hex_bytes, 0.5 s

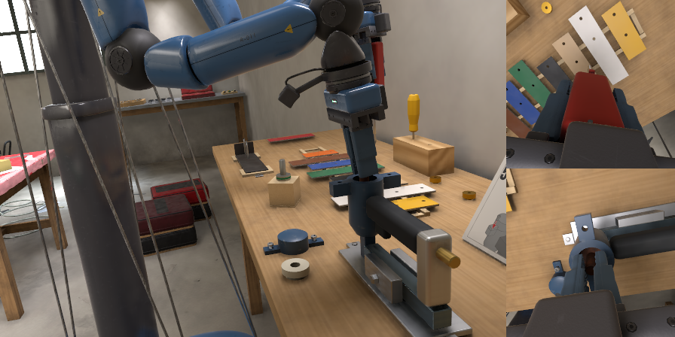R 150 169 594, 14 99 2, 17 0 -99, 13. L 255 50 897, 10 99 -7, -59 0 -80, 46. Base. Camera 328, -3 25 97, 99 11 0

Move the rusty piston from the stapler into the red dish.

87681244C7FB80480EFEA8008008008008008009CF800800800
